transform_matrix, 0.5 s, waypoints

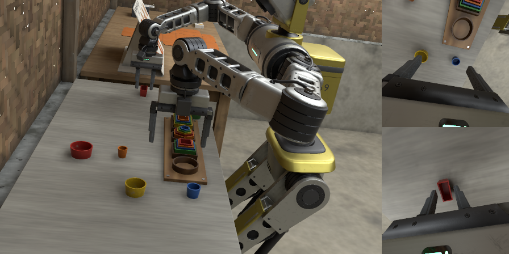R 416 -332 35, 0 0 -100, 100 0 0, 41. L 320 291 131, 0 0 -100, -100 0 0, 110. Base. Camera 399 1233 581, -10 -91 -40, -99 5 14
right matrix: 0.002 1.000 -0.003 0.416 1.000 -0.002 -0.002 -0.332 -0.002 -0.003 -1.000 0.035; gripper: 0.041
left matrix: -0.002 -1.000 -0.005 0.320 -1.000 0.002 0.000 0.291 0.000 0.005 -1.000 0.131; gripper: 0.110
base: 0.000 0.000 0.000

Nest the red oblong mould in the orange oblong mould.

right matrix: 0.001 1.000 0.003 0.416 1.000 -0.001 0.003 -0.332 0.003 0.003 -1.000 0.035; gripper: 0.022
left matrix: -0.003 -1.000 -0.004 0.320 -1.000 0.003 0.000 0.292 0.000 0.004 -1.000 0.131
